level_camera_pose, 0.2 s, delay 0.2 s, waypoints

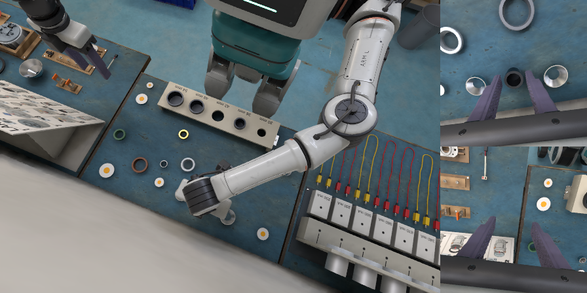R -351 558 397, 0 100 0, 91 0 -41, 67. L -21 683 23, 0 100 0, 91 0 -41, 45. Base. Camera 720, 3 96 28, 100 -4 0
R412639349500600500591500459067 L495671256500600500591500459045 B500500500

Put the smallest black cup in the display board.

L496668257500600500591500459028 B499500500
